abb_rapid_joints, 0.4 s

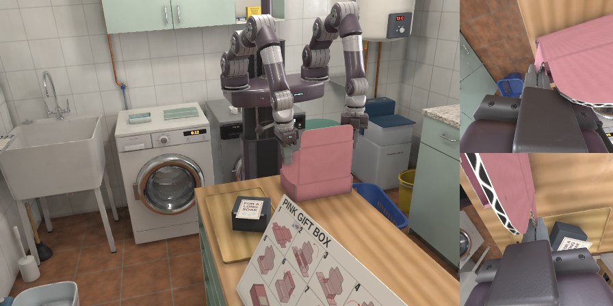R joints -7 52 4 96 10 28 -91, 492 -113 186, -1 9 -100, 100 -1 -1, 6. L joints -3 39 18 102 6 17 -29, 455 165 188, 6 -3 -100, -44 -90 0, 6. Torso joints 909. Base. Camera 1639 -556 746, -90 18 -39, 22 97 -6
T_ROB_R: MoveAbsJ [-7.4,51.8,3.8,96.1,10.3,28.2,-91.4], vmax, fine, tool0;
T_ROB_R: g_MoveTo 6.2;
T_ROB_L: MoveAbsJ [-2.5,39.1,18.0,102.1,5.6,17.5,-29.1], vmax, fine, tool0;
T_ROB_L: g_MoveTo 6.2;
Set_torso [909.4];
Set_base [0.0,0.0,0.0];

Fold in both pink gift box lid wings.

T_ROB_R: MoveAbsJ [-9.0,48.4,5.8,101.5,11.1,22.2,-66.9], vmax, fine, tool0;
T_ROB_R: g_MoveTo 0.0;
T_ROB_L: MoveAbsJ [-9.8,39.3,18.4,101.0,-7.5,18.2,37.7], vmax, fine, tool0;
T_ROB_L: g_MoveTo 0.0;
